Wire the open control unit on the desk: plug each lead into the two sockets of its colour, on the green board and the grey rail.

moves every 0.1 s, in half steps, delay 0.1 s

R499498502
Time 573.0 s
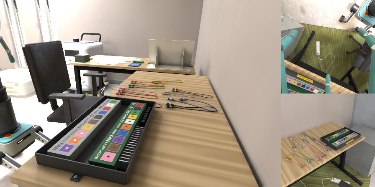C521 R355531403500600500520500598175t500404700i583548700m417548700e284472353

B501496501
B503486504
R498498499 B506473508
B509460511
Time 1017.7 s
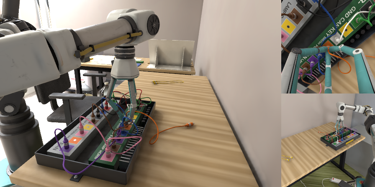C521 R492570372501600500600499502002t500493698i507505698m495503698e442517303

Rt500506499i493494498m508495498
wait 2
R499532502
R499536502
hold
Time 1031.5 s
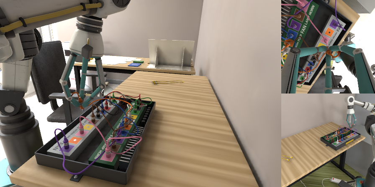C521 R459552358475597506406474523008t500489699i508505698m491506699e418509296

R490570482503500516500e455446501
R496560492e470456502
R498544499e475464504
R501528503e478476503
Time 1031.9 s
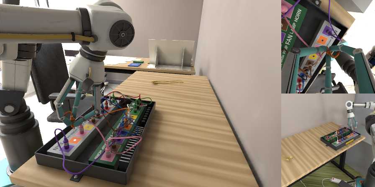C521 R455564353463592509410461522008t500489699i508505698m491506699e411499296

R501514503
hold
hold
hold
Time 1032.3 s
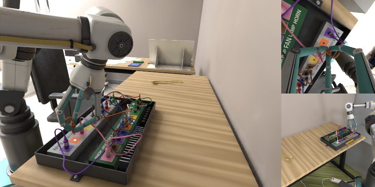C521 R455567352463592509410462522008t500489699i508505698m491506699e411496296

R492506506489496500500
R484512509483492500500e505480504
R484518509483492500500e506474506
R492520506491496501500e496474505
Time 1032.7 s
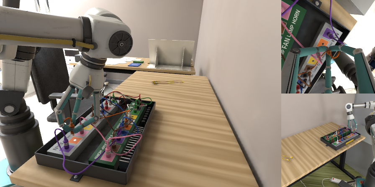C521 R454568352463593504410463522008t500489699i508505698m491506699e412495297

R504514501
R515508501
R517502500
R515502501
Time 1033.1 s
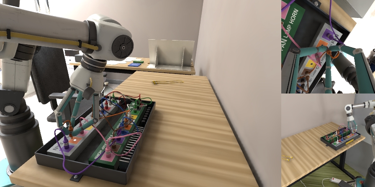C521 R453570352462593500410463522008t500489699i508505698m491506699e415493297

R508506501
R503512503
R501512504
R498510506
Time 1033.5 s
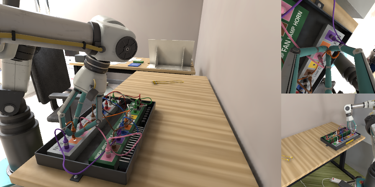C521 R455571352462593500410463522008t500489699i508505698m491506699e416493297

R499508502
R501506498
R503506497
R506508500
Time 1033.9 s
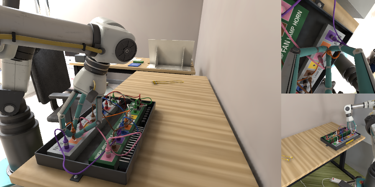C521 R455572352462593500410463522008t500489698i508505698m491507699e416493297

R507508505
R504508508
R499506508
R496506505
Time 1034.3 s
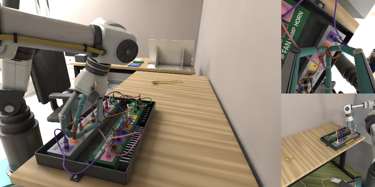C521 R456572352462593500410463522008t500490698i508505698m491507699e417493297

R499508504
R502510501
hold
hold
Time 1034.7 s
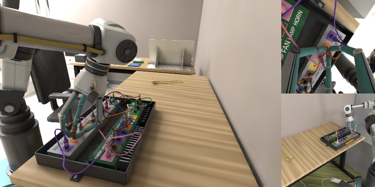C521 R455573352462593500410463522008t500490698i508505698m491507699e417493297

hold
hold
R503510503
R501512504
hold
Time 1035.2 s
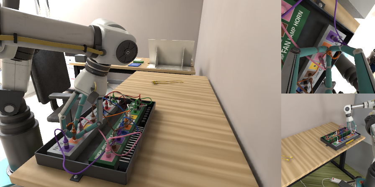C521 R455573352462593500410463522008t500490698i508505698m491507699e417493297

R499512502
R500512500
R500516500
R502518501
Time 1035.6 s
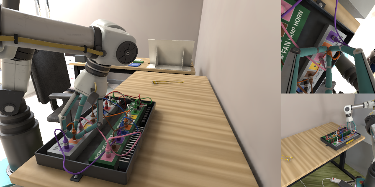C521 R455573352462593500410463522008t500490698i508505698m492508699e417493297

R501518503
hold
hold
R501514503
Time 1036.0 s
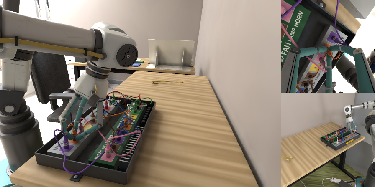C521 R456574352462593500410463522007t500491698i508505699m492508699e417493297

R501516503
R501516503
R501514503
R501506503t500508497i486491493m513487493
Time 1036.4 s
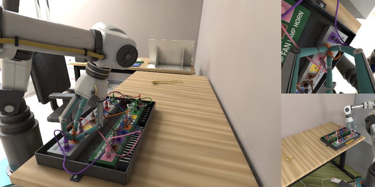C521 R456575352462593500410463522007t500492697i508506699m493509699e417493297

R501498503t500498501i498497498m502494498
R501496503t500492502i506502500m494499500
R501494503t500491503i507503501m493499501
R501488503t500492502i507503501m493499501
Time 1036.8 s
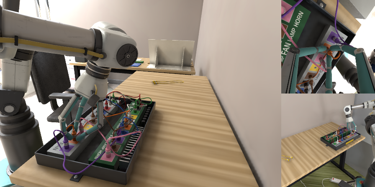C521 R456574352462593500410463522014t500486699i511507698m489508699e417493297

R501478504t500498500i505503501m497500500
R504462514500496500500e486502497
R510446527503492499500t500501500m501501500e498502499
R521434550505486498500i500500501e522494503
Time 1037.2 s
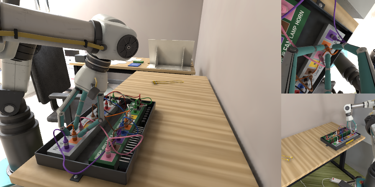C521 R456569353463593499409464521024t500482699i517510700m484508699e417493298

R530428572508478496500t500501500i498499500m501500500e551488511
R540438599512470496500t500504499i495497498m504497499
R548454618515462495500t500509497i486494495m510494496
R554478631515458493500t500502499i496498499m502499499
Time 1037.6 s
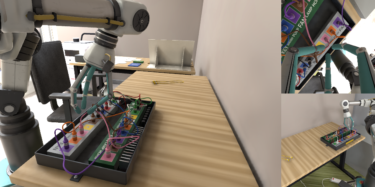C521 R462557366466594499406466505018t500485699i514508699m487507699e428494300

R556494638515456493500t500505499i493496498m506497498
R555504640515456493500t500496502i504502502m495503503
R556508642514454490500m496502502
R556508642514454490500e622562610
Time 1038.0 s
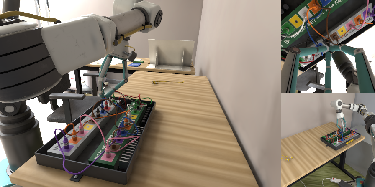C521 R472556390470595499407471476011t500488699i510506698m490506698e459512312

R556508644514454490500t500500501i501501501m499500501e602520608
R554506642513454492500e585484602
R555508640512454489500t500501500e572462597
R555508640512454489500i499499500m501500500e562446596
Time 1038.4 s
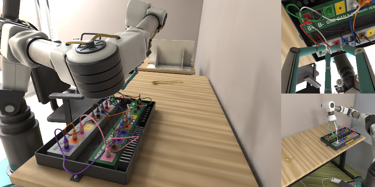C521 R482557416475597499417479448016t500486700i512507700m487507700e482520335

R557508641512454489500t500501500e554446599
R557508641512454489500e548460606
R557510641510454491500t500502499i499499499m502499499e541462607
R558510639510454491500t500501500i499500500m501499500e533468611
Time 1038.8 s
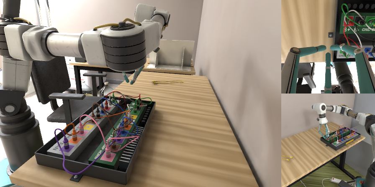C521 R493558441481598499435487425014t500487700i512507699m488507700e494511356

R556510638508454488500t500501500
R557510641508452488500m501500500
R555510640508452490500i499499500m501499500
R557510641508452490500
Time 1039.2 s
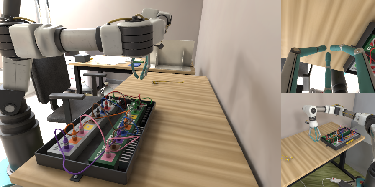C521 R504559466487599499460494408012t500488700i511506699m489506700e499507380

R555510640508454490500
R554510637506454489500
R552512630506456489500t500501500m501500500
R550514623503458491500i499500500
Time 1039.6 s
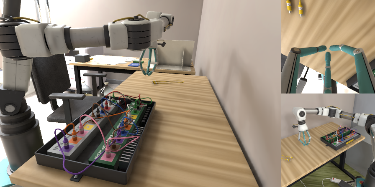C521 R514560491493600499488498401010t500488700i510506699m490505700e499505405

R547516614503462491500
R541516601503466492500
R534516584503472492500
R527514562502480494500
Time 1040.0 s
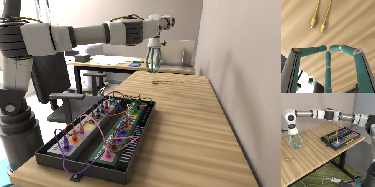C521 R522562511497600499512500401009t500489700i509506699m491505700e493503428

R519510543501486496500
R510508525
hold
hold
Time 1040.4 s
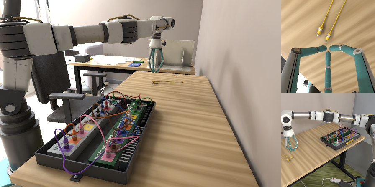C521 R525563518499600500520500402009t500489700i509506699m491505700e487503440

hold
R503510503500498500500
R504518506
R510536508500496500500
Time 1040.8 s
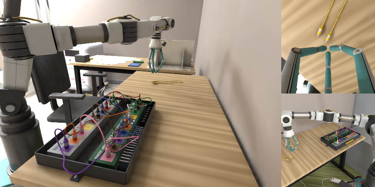C521 R526564518500600500521500402009t500489700i509506699m491505700e487503440

R513550511501494498500
R515560512501494498500
R516562514501492498500
R513560511
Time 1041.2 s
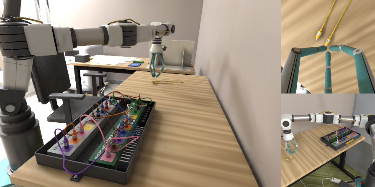C521 R528572519500600500524500403009t500489700i509506699m491505700e486506441

R509554510500496500500
R506542506
R502532505
R503522503
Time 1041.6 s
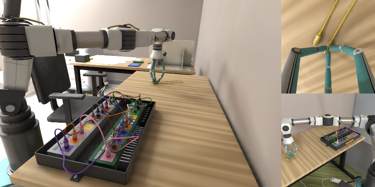C521 R529581520500600500526500404009t500489700i509506699m491505700e485511443

R501516503
R496512501
R487510495498504499500
R472510488498506499500t500501500i500499500m500499500
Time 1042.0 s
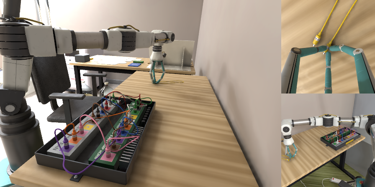C521 R529582520501600501526501403009t500489700i509506699m491506700e485512443

R459508479499508502500
R449508476499510502500i500498500
R444508472499512502500
R442508473499512502500m499498500
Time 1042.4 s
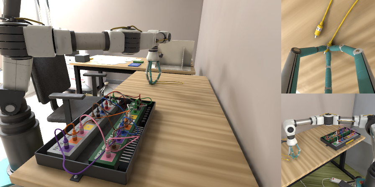C521 R521583516501600501521501402009t500489700i509506700m492506700e490513434

R440508471499512502500
R440508471499512502500t500503499
R442508471497512501500m499498500
R442510473497512501500i499498500
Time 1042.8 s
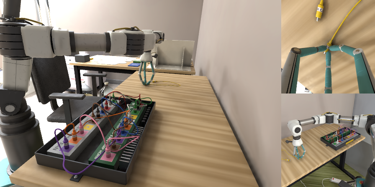C521 R511583511501600501514501401009t500489700i509506700m492506700e494514425

R442510473497512501500
R440508471499512502500
R440508471499512504500t500503500m499497500
R442508471499512504500
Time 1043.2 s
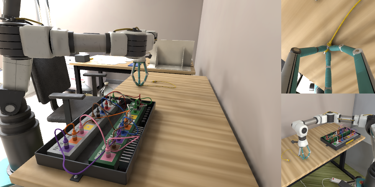C521 R500583506501600501506501400009t500489699i509506700m491506700e496515418

R442510473497512501500m499497500
R442510473497512501500t500504499i499497499
R442510471497512501500
R444510472497512501500
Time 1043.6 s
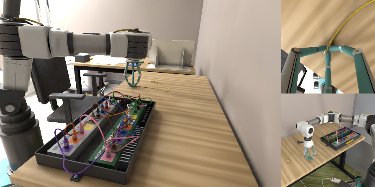C521 R490583501501600501499501400009t500489700i509506700m491505700e498515413

R446510473499510502500t500504499e505496479
R457510479499508502500t500505499
R469508485
R484500492497502503500
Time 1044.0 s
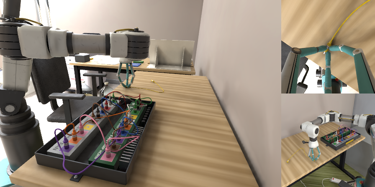C521 R481583497501600501493502400008t500489700i509506700m491505700e499515410

R494490498496496505500
R506480502497482508500i500497499m499498499
R513472505497468514500t500501499i501498499m499500499
R521474505497450520500t500497500i501502500m500502500
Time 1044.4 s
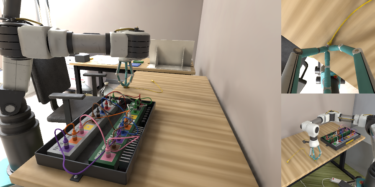C521 R480580496498600500499500400004t500493699i509503699m490503699e499514409

R525482507497436527500t500495501i502503501m499503501
R530492506500426532500t500495501
R532494507505422534500i502502500m499502500
R532498507510420537500t500498500m499501500
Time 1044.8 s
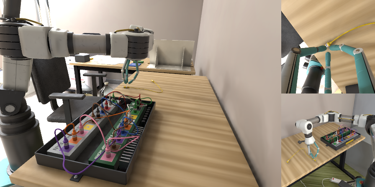C521 R484576496482598495538502407011t500488700i510505700m489506700e498515412

R532500507515422537500t500498500i502502500m498501500
R532500505518422538500e492506529
R532498507520424539500t500498500i502501500m498501500e490492535
R532500505524426540500e488484540
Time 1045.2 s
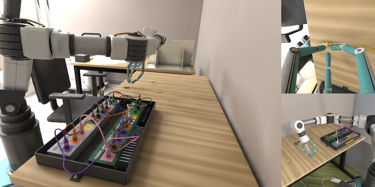C521 R488575496462592490574523437016t500486700i512507699m487507700e497518417

R532502507528428541500t500498500m499501500e483492549
R532500507534430542500e481496555
R530502506534434542500i501501500m499501500e473498567
R523502506527450533500t500499500e474492557
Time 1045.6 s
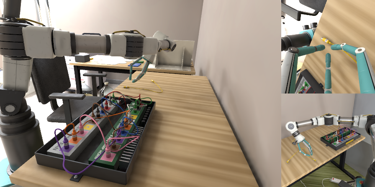C521 R492573497445582485583552480019t500484700i514508699m486508700e493517427

R515502505520468522500e484486541
R511502504514478513500e488480523
R509504503511484510500e492478518
R509506503509484512500e488476523
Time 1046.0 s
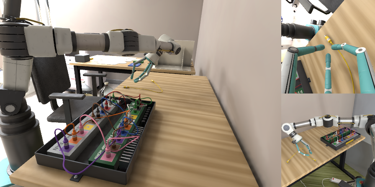C521 R494573497437575482576565505021t500483700i514509699m486509700e489515437

R511504506509486512500e484474526
R511502504509486510500e486474523
R509500503509490505500e495478507
R508504503505496504500e501484496
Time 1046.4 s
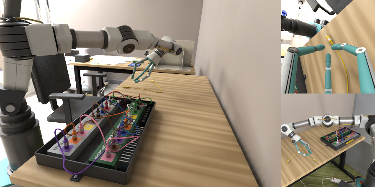C521 R495572497434572481571569516021t500483700i514509699m486509700e485512443

Re505488493
hold
R502504505500500500500
hold
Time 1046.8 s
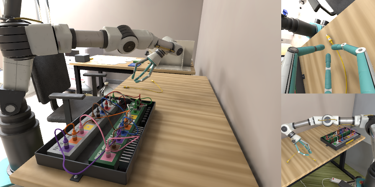C521 R495572497433572481570570517021t500483700i514509699m486509700e485512444

hold
R499508502500504500500
R491512501500510500500
R475520498501520503500e537450430
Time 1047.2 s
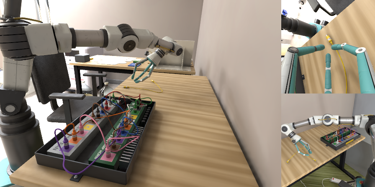C521 R495573497433572482570569517021t500483700i514509699m486509700e486511443

R463526498501528503500e545456408
R454532499501532503500e544472397
R454534499501530503500e538488403
R460534501501522503500e529508423
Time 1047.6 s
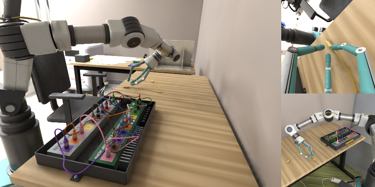C521 R488577497430571494571570505021t500483700i514509699m486509700e492504429

R470534500501514503500e521520446
R484526503e512520466
R493520502e507516479
R497514503e504510489
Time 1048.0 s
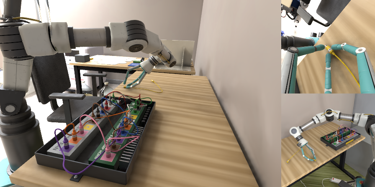C521 R482582497429570500570571500021t500483700i514509699m486509700e496508420

R499514502t500503500i498499500m503498500
R501512503t500505500i496498500m505497500
R501512503t500505500i496498500
R501510503t500501500i499500500m502500500
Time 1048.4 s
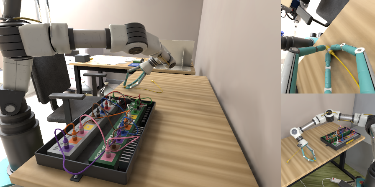C521 R482583497429570501570571500014t500487700i512506699m488506700e496510419

Rt500504498i495498498m506498497
R501502503i494498498m507498497
R501496503t500505498i493498498m508497497
R501488503
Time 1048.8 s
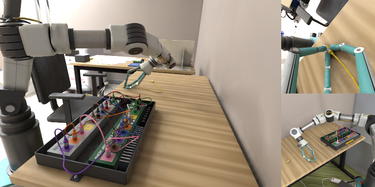C521 R482584497429570500570571500010t500490698i512505699m490504699e496510419

R500480500t500502500i492498498
R500468494500502500500m508498498
R500456483499502502500
R499444461501504504500t500501500
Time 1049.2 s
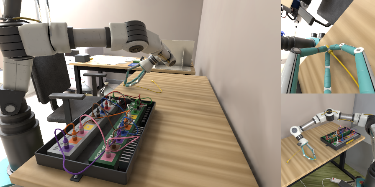C521 R482579496429570501570571499008t500491698i512505699m490504699e497508418

R495442441500506506500e513454414
R493450417501510509500m508499498e514456382
R489462399502512511500e511468366
R487478385502512513500e505484353
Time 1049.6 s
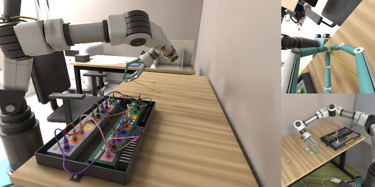C521 R481568484427568505568573497008t500491698i512505699m490504699e499501404

R489490380502514513500e496496353
R488500377501514515500i491499497e487504354
R486504376501512515500m509499497
R485506380501512515500
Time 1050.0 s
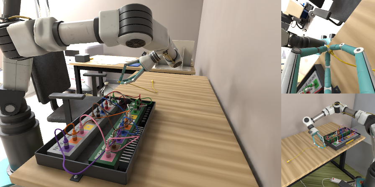C521 R478566462422561513561579492008t500492698i511505699m490504699e499499379

R487506385500510513500i492499498m508499497e465532369
R489510399500510513500
R492514414499508510500
R493516440499504508500m509499497
